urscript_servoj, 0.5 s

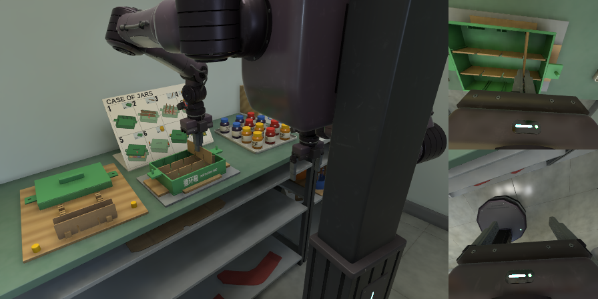R joints -32 -3 5 116 -3 -84 -3, 285 -246 804, 0 0 -100, 0 -100 0, 110. L joints 89 17 -118 79 -62 4 -16, 510 84 903, 1 0 -100, 18 -98 0, 2. Torso joints 833. Base. Camera -378 443 1349, 80 -42 -43, -48 -88 -4
servoj([-0.5579, -0.0497, 0.0913, 2.0323, -0.0536, -1.4714, -0.0504]) # right
rq_move(0) # right
servoj([1.5561, 0.2922, -2.0611, 1.3839, -1.0786, 0.0659, -0.2716]) # left
rq_move(251) # left
set_torso([0.833])
set_base([0.000, 0.000, 0.0000])

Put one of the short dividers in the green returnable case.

servoj([1.4661, 0.2545, -2.0937, 1.2893, -1.0113, 0.0371, -0.3104]) # left
rq_move(255) # left
set_base([0.000, 0.000, -0.0001])
